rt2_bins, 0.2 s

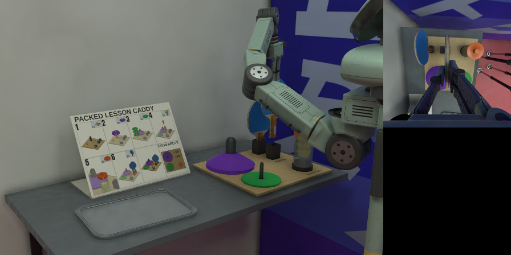R 650 -346 362, -5 -16 -99, -97 26 1, 9. Base. Camera -154 1296 643, 57 -78 -26, -81 -59 0

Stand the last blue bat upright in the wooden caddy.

0 128 128 128 128 128 128 254 145 119 122
